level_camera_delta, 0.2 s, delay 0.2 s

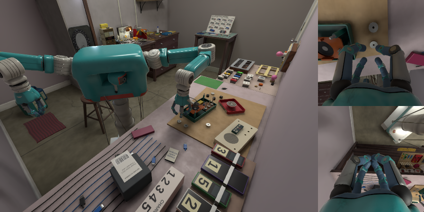R -561 421 520, 1 100 0, 99 -1 16, 5, tips 0 -9 124, 9 0 124, 0 9 123, -9 0 123. L 108 523 624, -1 100 -1, -10 -1 -99, 33, tips 0 23 123, 24 0 123, 0 -23 123, -23 0 123. Base. Camera 598, -1 60 80, 100 2 0

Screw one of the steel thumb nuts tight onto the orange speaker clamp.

R500500500500500500499t500500500i500500500m500500499r500500500 L494519494499501500499t500499500i500500500m500500500r500500500 B500500500
